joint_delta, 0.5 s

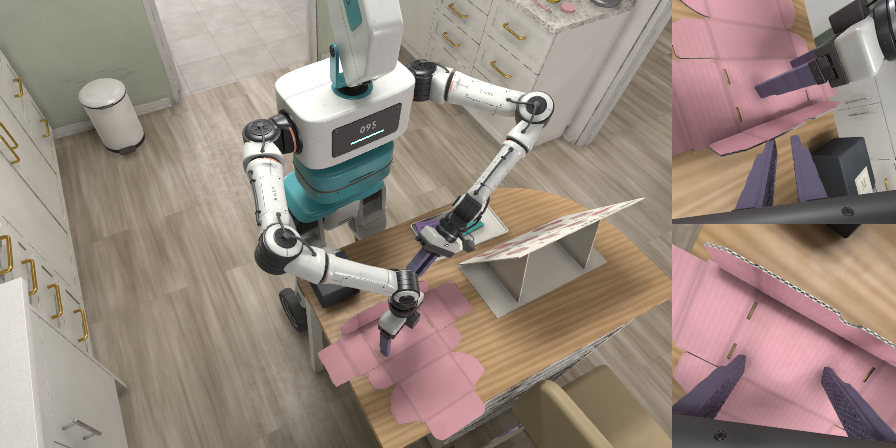R joints 90 24 -113 83 -90 64 -140, 516 -119 15, 6 2 -100, -33 95 0, 102. L joints 96 34 -126 110 102 -14 52, 413 -23 72, 9 -71 -70, -17 -71 69, 20. Torso joints 394. Base. Camera 834 -520 1183, -50 31 -81, 52 85 1

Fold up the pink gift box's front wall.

R487490487492487494507501 L373508663353668343285501 B500500500
